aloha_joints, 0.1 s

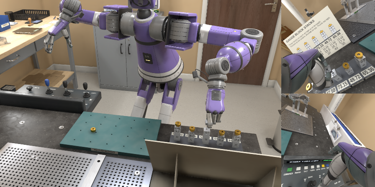R joints 121 97 -66 143 80 -91 61, 350 -332 272, 0 0 -100, 95 -30 0, 96, tips 15 -12 123, 21 106 124, 4 106 125, -13 107 122. L joints 126 103 -108 121 58 -57 47, 405 461 113, 0 0 -100, -94 -34 0, 10, tips 18 -29 107, 18 -64 108, 6 -45 63, -10 -42 56. Torso joints 440. Camera 1225 640 695, -76 -44 -48, -50 87 -1
[2.199, 1.799, -1.892, 2.108, 1.006, -0.995, 0.825, 0.11, 0.018, -0.029, 0.107, 0.018, -0.064, 0.108, 0.006, -0.045, 0.063, -0.010, -0.042, 0.056, 2.104, 1.685, -1.144, 2.491, 1.404, -1.597, 1.070, 1.00, 0.015, -0.012, 0.123, 0.021, 0.106, 0.124, 0.004, 0.106, 0.125, -0.013, 0.107, 0.122, 0.440]

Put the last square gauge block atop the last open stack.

[2.197, 1.796, -1.895, 2.109, 1.001, -0.993, 0.831, 0.00, 0.018, -0.034, 0.104, 0.019, -0.057, 0.105, 0.006, -0.044, 0.064, -0.010, -0.042, 0.056, 2.104, 1.685, -1.145, 2.491, 1.404, -1.597, 1.070, 1.00, 0.015, -0.012, 0.123, 0.021, 0.106, 0.124, 0.004, 0.106, 0.125, -0.013, 0.107, 0.122, 0.440]
